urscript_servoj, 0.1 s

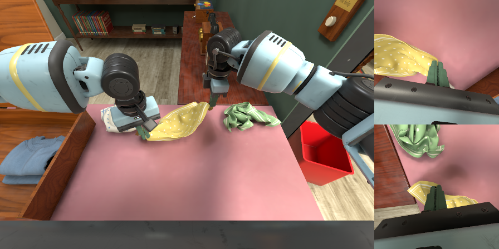R joints 107 17 -79 70 -101 94 -42, 600 -96 138, 1 1 -100, -100 -6 -1, 2. L joints 121 36 -100 112 92 -82 -79, 452 131 143, 1 -1 -100, -42 91 -1, 2. Torso joints 417. Base. Head 0 52. Camera 184 0 536, 62 0 -79, 0 -100 0
servoj([1.8634, 0.2938, -1.3749, 1.2182, -1.7616, 1.6465, -0.7275]) # right
rq_move(250) # right
servoj([2.1131, 0.6197, -1.7392, 1.9551, 1.5979, -1.4254, -1.3781]) # left
rq_move(250) # left
set_torso([0.417])
set_base([0.000, 0.000, 0.0000])
set_head([-0.0002, 0.9080])

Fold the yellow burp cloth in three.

servoj([1.8930, 0.3429, -1.3491, 1.3267, -1.7208, 1.7071, -0.6603]) # right
rq_move(255) # right
servoj([2.1608, 0.6280, -1.7193, 1.9679, 1.6510, -1.4603, -1.4316]) # left
rq_move(249) # left
